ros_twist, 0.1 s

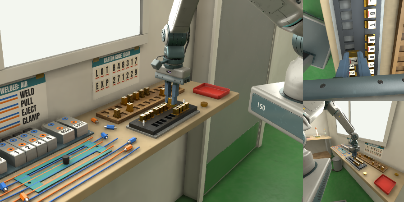R 334 -328 837, 0 0 -100, 48 -88 1, 15. Base. Camera 930 763 1329, -40 -84 -37, -91 42 3

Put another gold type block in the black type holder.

twist: {linear: {x: -0.003, y: 0.013, z: -0.003}, angular: {x: 0.00, y: 0.00, z: 0.00}}
gripper: {position: 0.000}
cmd_vel: {linear: {x: 0.000, y: 0.000}, angular: {z: 0.00}}
